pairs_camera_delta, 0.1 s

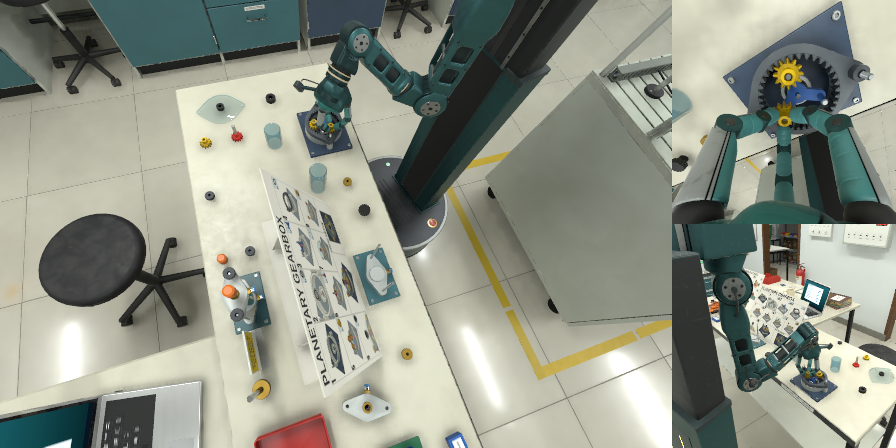R -15 -294 894, -6 36 93, 65 -69 31, 16, tips 0 -16 152, 15 9 152, -13 8 153. Base. Camera 787, 6 -37 -93

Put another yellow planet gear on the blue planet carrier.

position x=+0 y=-1 z=-4 grip=+8 thumb thumb_x=+0 thumb_y=-5 thumb_z=+0 index index_x=+4 index_y=+2 index_z=+0 middle middle_x=-5 middle_y=+3 middle_z=+0
